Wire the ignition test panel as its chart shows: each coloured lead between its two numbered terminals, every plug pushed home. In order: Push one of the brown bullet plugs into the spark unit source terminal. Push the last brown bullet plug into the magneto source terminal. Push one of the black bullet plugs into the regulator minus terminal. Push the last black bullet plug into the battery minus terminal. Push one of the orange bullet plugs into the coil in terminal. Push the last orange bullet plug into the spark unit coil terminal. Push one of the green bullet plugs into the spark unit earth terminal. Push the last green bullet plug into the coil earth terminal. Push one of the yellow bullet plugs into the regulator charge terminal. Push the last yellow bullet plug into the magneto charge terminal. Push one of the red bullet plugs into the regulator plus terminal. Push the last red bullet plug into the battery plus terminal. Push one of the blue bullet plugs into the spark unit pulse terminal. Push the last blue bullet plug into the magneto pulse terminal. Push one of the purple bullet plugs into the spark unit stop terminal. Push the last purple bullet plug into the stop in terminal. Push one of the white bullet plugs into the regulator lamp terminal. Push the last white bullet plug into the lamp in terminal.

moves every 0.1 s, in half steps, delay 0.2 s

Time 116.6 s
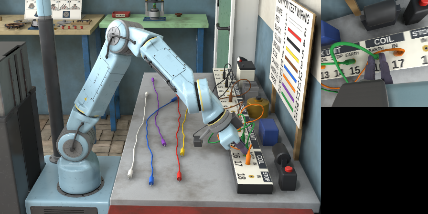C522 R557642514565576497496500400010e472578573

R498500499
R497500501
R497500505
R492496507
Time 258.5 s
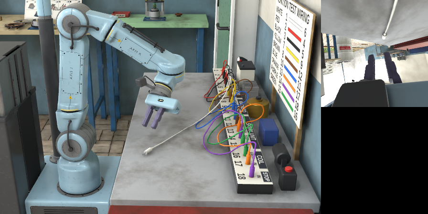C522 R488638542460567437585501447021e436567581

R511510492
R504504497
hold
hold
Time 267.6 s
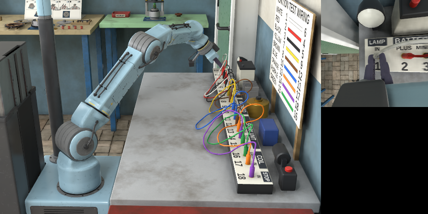C522 R562641704565576507511500401011e483601633

R500528500
R502522501
hold
hold
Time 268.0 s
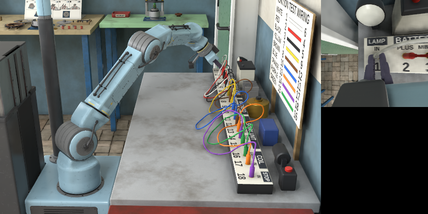C522 R562643704566575507511500401011e483601633

R500512500
R500504500
R500500500
R500498500
R500496500
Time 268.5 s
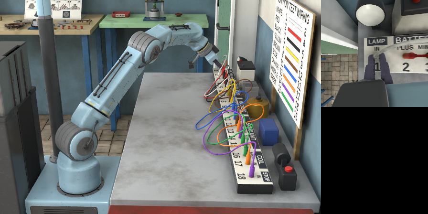C522 R562643704565575507511500401011e483601633

hold
hold
R500496500501500498513
hold
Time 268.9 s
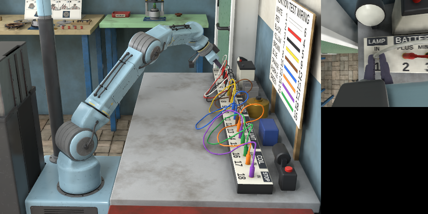C522 R562643705564576507511500401011e483602633

hold
hold
hold
R500498500
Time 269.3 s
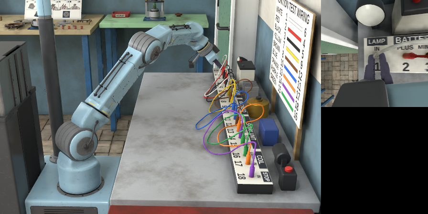C522 R562643704565576507511500401011e483601633

hold
hold
R499502502
R496502503
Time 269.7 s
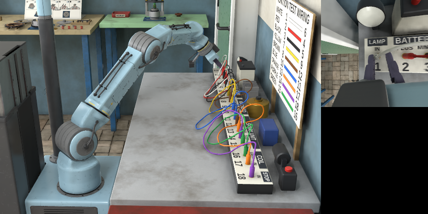C522 R562642705565576507511500401024e483601633

R491498504
R483492502
R470478500
R458460498
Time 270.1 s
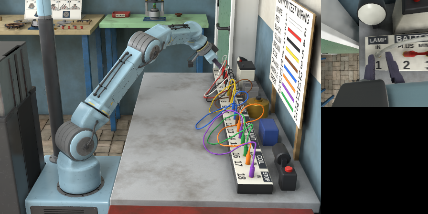C522 R561642705565576507511500401024e483601634

R449444498
R445432498
R440428493
R439432483e462462473
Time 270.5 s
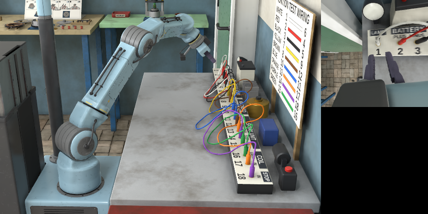C522 R551632705565576507511500401024e477595632

R437438469e461456459
R441448453
R439456443
R442468431
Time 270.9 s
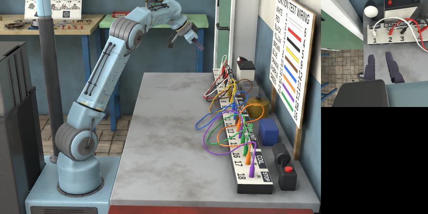C522 R538618700565576507511500401024e468586625

R444474425
R446476426
R446478426
R445478424
